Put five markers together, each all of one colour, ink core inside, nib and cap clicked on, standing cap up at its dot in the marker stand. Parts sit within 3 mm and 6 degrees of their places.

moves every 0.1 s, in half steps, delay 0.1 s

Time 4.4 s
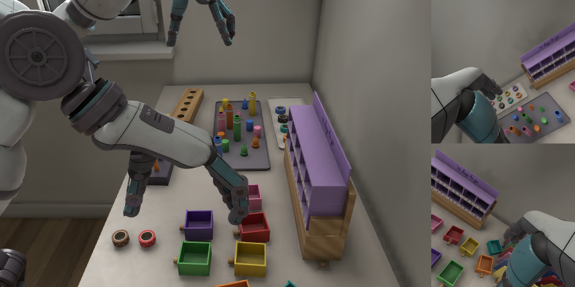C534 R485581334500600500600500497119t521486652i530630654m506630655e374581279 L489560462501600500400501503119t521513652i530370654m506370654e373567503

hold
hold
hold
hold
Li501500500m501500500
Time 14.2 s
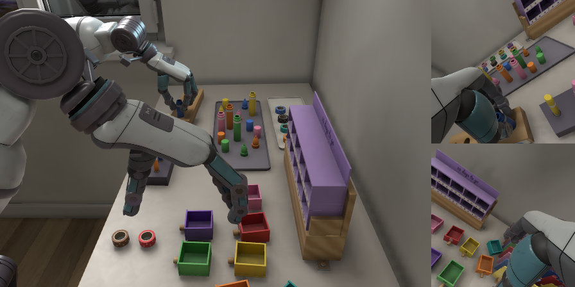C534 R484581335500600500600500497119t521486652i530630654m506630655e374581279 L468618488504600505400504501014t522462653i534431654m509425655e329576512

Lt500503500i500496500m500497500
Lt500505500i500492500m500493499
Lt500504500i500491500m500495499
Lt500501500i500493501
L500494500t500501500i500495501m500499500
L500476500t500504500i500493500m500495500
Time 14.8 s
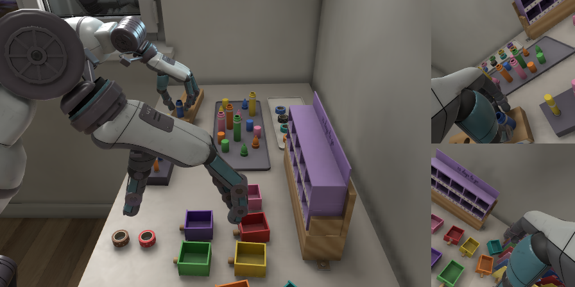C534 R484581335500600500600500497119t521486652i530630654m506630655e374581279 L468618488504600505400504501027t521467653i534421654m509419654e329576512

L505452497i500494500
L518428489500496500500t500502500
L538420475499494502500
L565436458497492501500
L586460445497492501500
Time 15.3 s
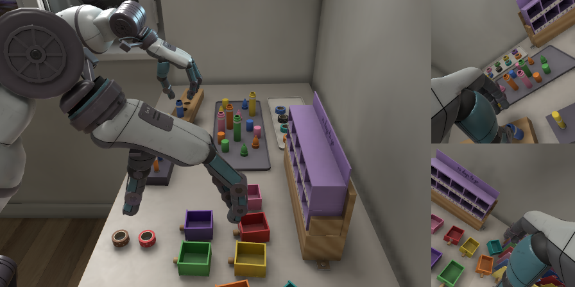C534 R484581335500600500600500497119t521486652i530630654m506630655e374581279 L472606486504600505400504499036t521470653i534414655m509414654e335574513

L597482438498492499500
L600490436498492499500
L598498436496490499500
L595504437496490499500
L589512443498490499500
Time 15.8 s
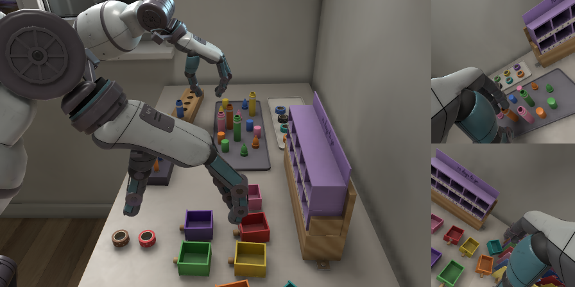C534 R484581335500600500600500497119t521486652i530630654m506630655e374581279 L495600471503600502400503492036t521470653i534414655m509414654e361577499

L575516452499492497500
L554516465499494497500
L532514479499496497500
L513508492
L503504499501498498500
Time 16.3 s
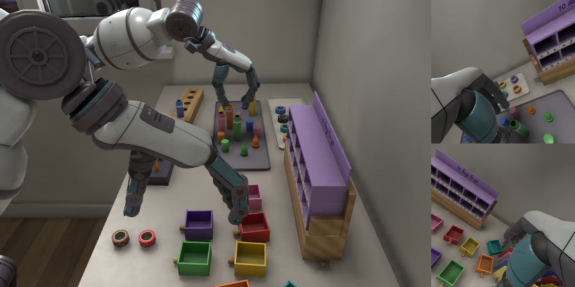C534 R485581334500600500600500497119t521486652i530630654m506630655e374581279 L512603460503600500401503485036t521470653i534414655m509414654e376578486

hold
hold
L500516500t500499500i500501500
L500532500t500496500i500504500m500504500
L498550499t500498500i500501500m500501500
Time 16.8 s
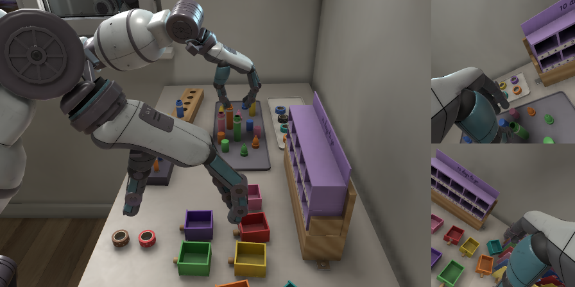C534 R484581335500600500600500497119t521486652i530630654m506630655e374581279 L512604460503600501401504484035t521470653i534414655m509414654e376578485

L500554500t500494499i499502499m500503499
L500552500t500499500i500502500m500502500
L500546500i500501500m500501500
L500530500t500497500i500502500m500502500
L500518500t500499500i500501500m500502500
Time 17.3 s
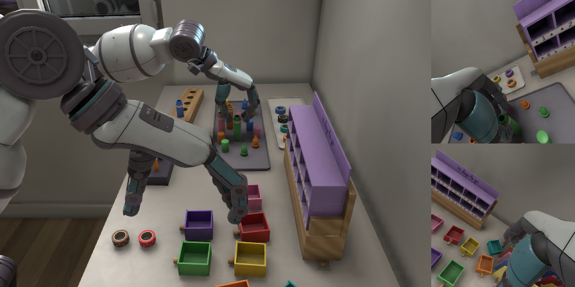C534 R484581335500600500600500497119t521486652i530630654m506630655e374581279 L512616460503600501401503484028t521466653i534418654m509418654e374581483

L500506500t500497500i500504500m500504500
Lt500497500m500504500
Li500504500m500504500
Lt500497500i500504500m500504500
Li500504500m500504500
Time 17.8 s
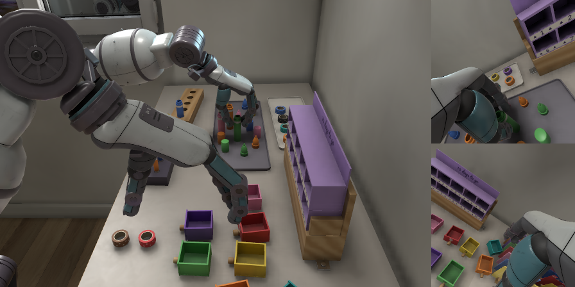C534 R484581335500600500600500497119t521486652i530630654m506630655e374581279 L512619460503600501401503484019t522462653i534422654m509423654e373582482

Lt500500501i500504500m500505500
Lt500502500i500504500m500499500
L500488500i500505500
L500470500i500505500
L499438502t500495499i500500499m500503499
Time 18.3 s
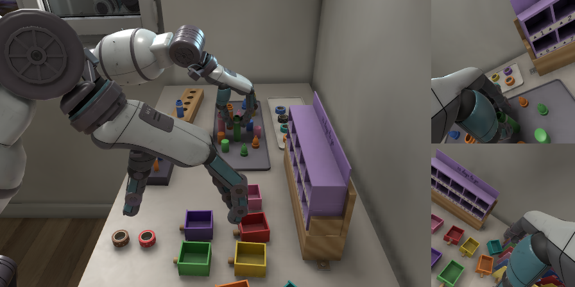C534 R484581335500600500600500497119t521486652i530630654m506630655e374581279 L512618460503600501401503484016t522463653i534428655m509424654e373581482

L499408502t500491499i499500499m500506499
L484398516t501488497i499501498m499507498
L462410538t500501501i500502501m500500501
L437442561499502502500t499501501m500502501
L421474577t499501502i501502501m500503501
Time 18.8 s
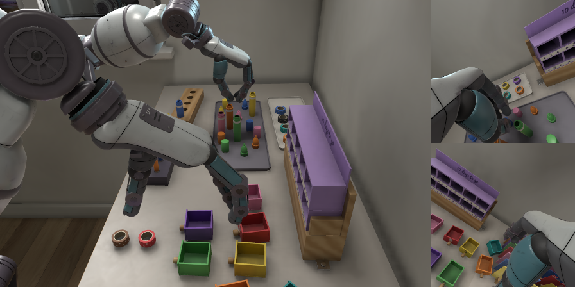C534 R485581334500600500600500497119t521486652i530630654m506630655e374581279 L509598463504600501401504484003t522454651i533431653m509430653e374578488

L412502584t500497501i500505500m500505500e411494576
L411520584t500496500i500504500m500505500
L413530583t500494500
L416538581t500495500
L421538579499502502500t500498499i500501499
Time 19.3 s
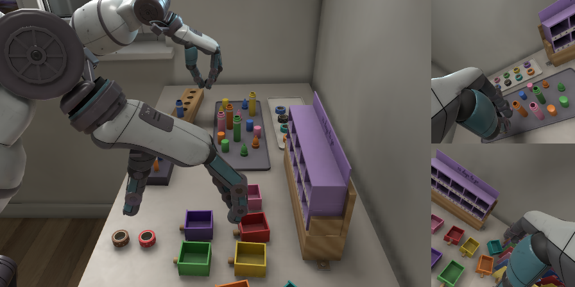C534 R484581335500600500600500497119t521486652i530630654m506630655e374581279 L488598483504600501401504485000t522452653i534436655m509435654e352576505

L428538571t500494498i499503499m500503499
L441532556t501490496i499505498m500505497
L457526538t501492498i499504499m500504498
L476514521t500498500i500501500m500501500
L490508509
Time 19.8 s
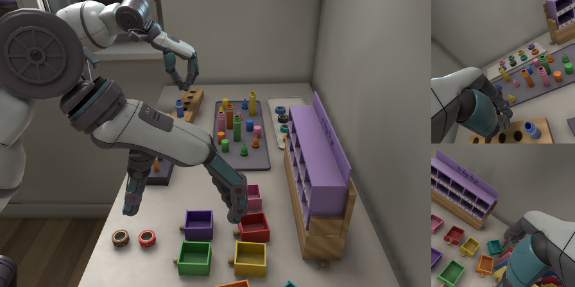C534 R484581335500600500600500497119t521486652i530630654m506630655e374581279 L471606498504600500401504486000t522449652i534437654m509437654e332574514

hold
Lt500499499i500501499m500501499
hold
Lt500498499
L504496495t500499500i499499500m500499500
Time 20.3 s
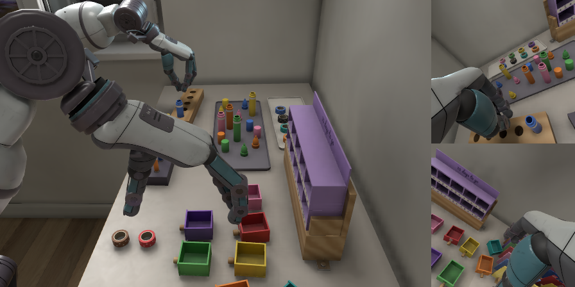C534 R484581335500600500600500497119t521486652i530630654m506630655e374581279 L470607499503600500401503486000t521450653i534437654m509437654e331573515

L513488487t500507501i500492501m500491501
L531484470t500516501i502485501m501482501
L553488450t500519500i500480500m500480500
L569496433
L578500425m499494500
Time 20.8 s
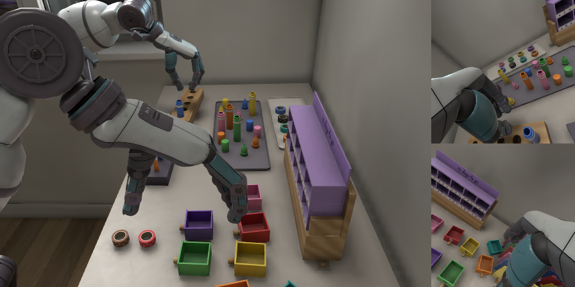C534 R484581335500600500600500497119t521486652i530630654m506630655e374581279 L476604494503600500401503486022t521464654i535422655m510420655e338575512

L581502424500498500500
L579504423
L577504422
L577502422501500498500
L573498428
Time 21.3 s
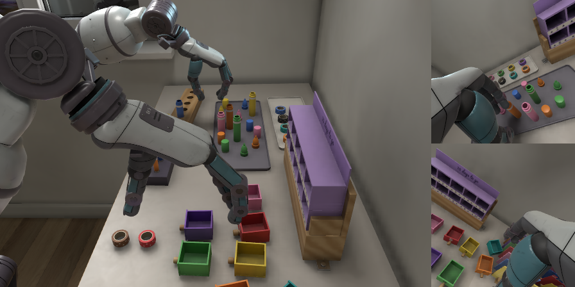C534 R484581335500600500600500497119t521486652i530630654m506630655e374581279 L495605476502600500401502485036t521470653i534414654m509414655e359579498

L566494436
L553492448
L537492464501498498500
L522492480
L509496492
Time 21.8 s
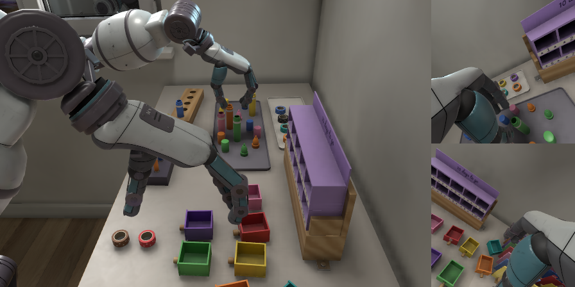C534 R484581334500600500600500497119t521486652i530630654m506630655e374581279 L511604461502600500401503485036t521470653i534414654m509414655e375578486

hold
hold
hold
L500514500t500498500i500501500m500502500
L501530498t500495500i500504500m500505500
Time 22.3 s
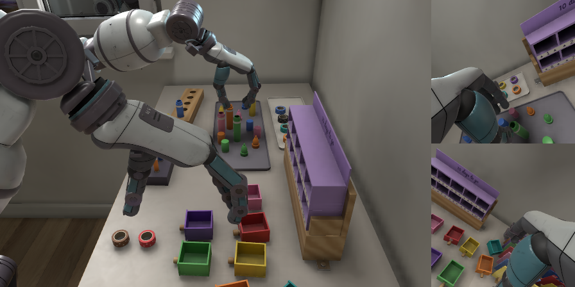C534 R484581335500600500600500497119t521486652i530630654m506630655e374581279 L512603460503600501401503484036t521470653i534414654m509414655e376578485

L499550497i500504500
L501554498t500498500i500501500m500501500
L500554500t500495499i500502500m500502499
L500546500t500499500i500502500m500502500
L500530500t500497500i500504500m500505500
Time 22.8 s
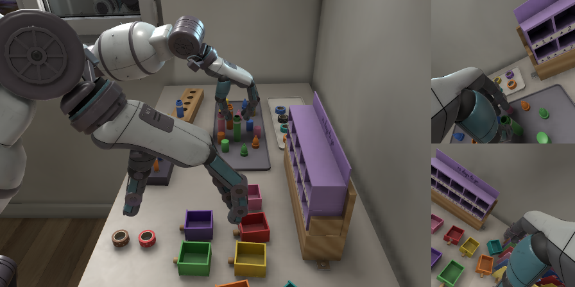C534 R484581335500600500600500497119t521486652i530630654m506630655e374581279 L512614460503600500401503484027t522465653i534417654m509418654e374581483

L500516500i500504500
L500506500t500497500i500505500m500505500
Lt500497500i500505500m500505500
Lt500497500i500505500m500505500
Lt500502500i500505500m500499500
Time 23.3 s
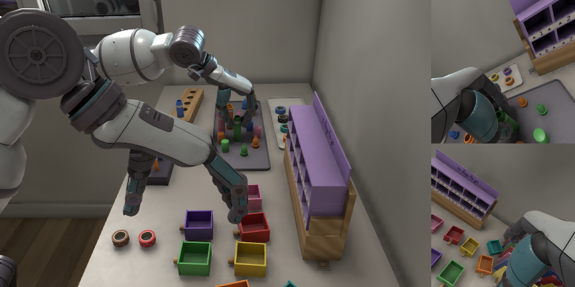C534 R484581335500600500600500497119t521486652i530630654m506630655e374581279 L512619460503600501401503484016t522461653i534424655m509425655e373582482

Lt499500500i500501500m500501500
Lt500494499i500501499m500503499
Lt501490498i499502499m500505498
L500488500t501494499i500501500m500503499
L500468500t501494498i499502499
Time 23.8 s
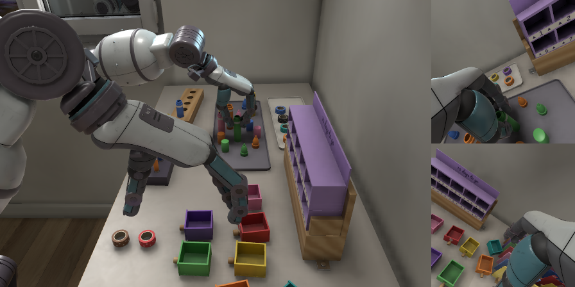C534 R484581335500600500600500497119t521486652i530630654m506630655e374581279 L512619460503600501401503484013t522460653i534427654m509427655e373582482

L500436500t500493498i499503499m500504498
L497408501
L484398516t500492498i500504499m499505498
L461410540t501491498i500505499m499506498
L437442563499502502500t501490498
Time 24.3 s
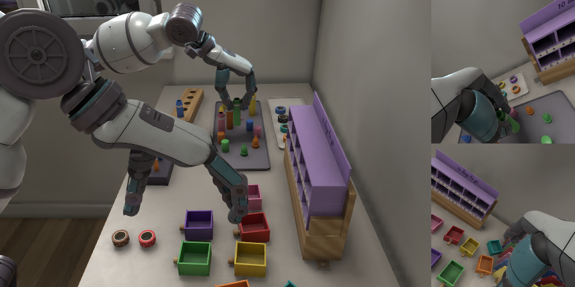C534 R484581334500600500600500497119t521486652i530630654m506630655e374581279 L511602460504600501401504484013t522460653i533427654m509427654e375579485

L421474579t501489497i499505498
L414502585
L414520587
L415530583
L416536581
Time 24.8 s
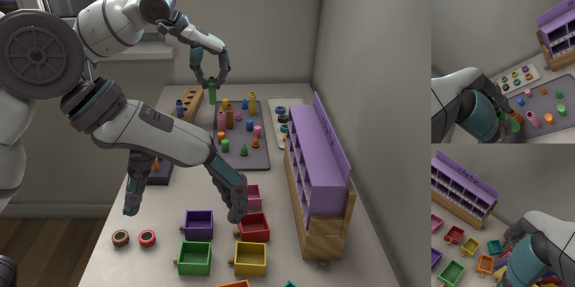C534 R484581335500600500600500497119t521486652i530630654m506630655e374581279 L492596478504600501401504485012t522459653i534427654m509427655e358577501

L421538577500502500500
L427538572
L440534558
L459524541
L478514522
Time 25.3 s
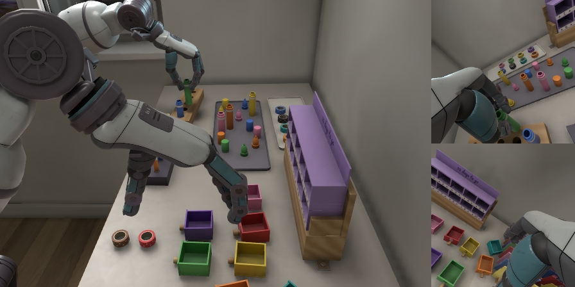C534 R484581335500600500600500497119t521486652i530630654m506630655e374581279 L473605497504600500401504486012t522459653i534427654m509427655e334576512

L490506509
hold
hold
L500500500499500502500
hold
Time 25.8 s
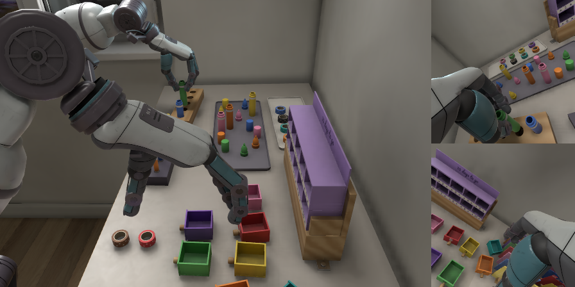C534 R484581335500600500600500497119t521486652i530630654m506630655e374581279 L470607499504600500401504486012t522459653i534427654m509427655e331575513

hold
L498508499
L497516501
L497522501
L497522501
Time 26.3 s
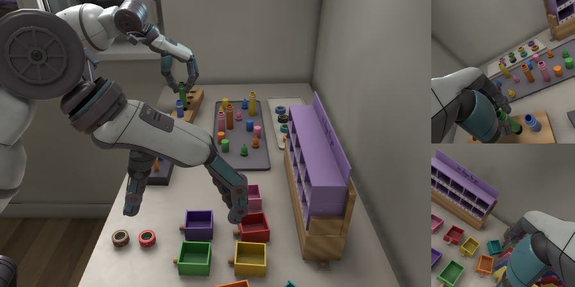C534 R484581335500600500600500497119t521486652i530630654m506630655e374581279 L470609500503600500401503486012t522459653i534427654m509427655e330575513

L498526499
L500530500501500498500
L500532500
L500532500t500492498i499504499m500505498
L501522498t500497499i500501499m500502499
